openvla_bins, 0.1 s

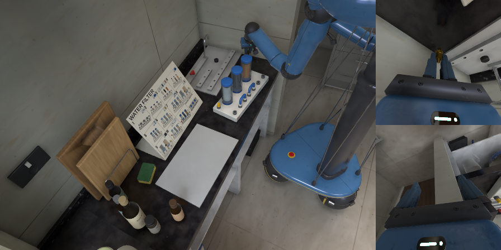R 697 -439 1643, -10 45 89, -61 67 -41, 94. L 359 -446 1714, 10 25 96, -99 13 7, 15. Base. Camera 1988, -13 -60 -79

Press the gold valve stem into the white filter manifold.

128 128 128 128 128 128 255 134 136 120 126 119 117 0 128 128 128
